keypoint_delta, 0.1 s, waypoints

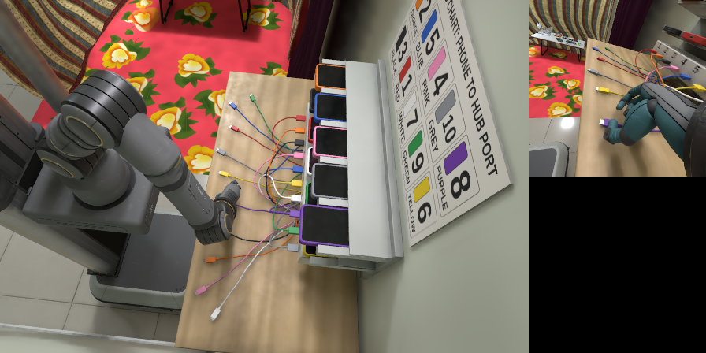R -80 814 363, -32 90 29, 64 -2 77, 12, tips 14 22 90, 15 56 92, 5 37 62. Base. Camera 832, 4 89 46, 100 -4 0

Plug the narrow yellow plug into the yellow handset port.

R518486539483494491482494503t500501500m500500500 B501500500
